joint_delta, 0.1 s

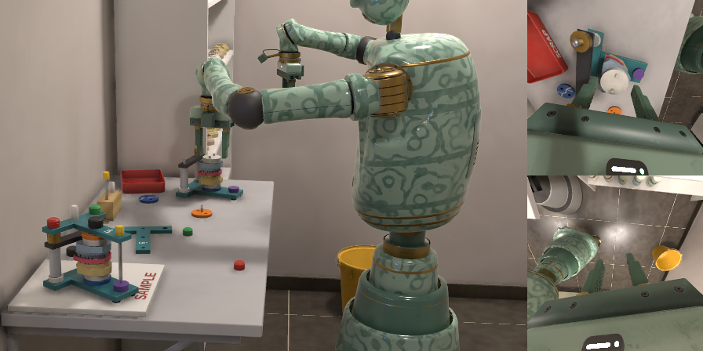R joints 97 72 -77 116 141 -126 59, 417 -354 1041, -1 1 -100, 49 -87 -1, 40. L joints 89 23 -78 86 122 -121 10, 527 94 969, 0 0 -100, -100 6 0, 60. Torso joints 307. Base. Camera -66 2020 1486, 22 -94 -28, -97 -24 3

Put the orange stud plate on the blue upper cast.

R501499500501501499502500 L525550485536527508582512 B500500500
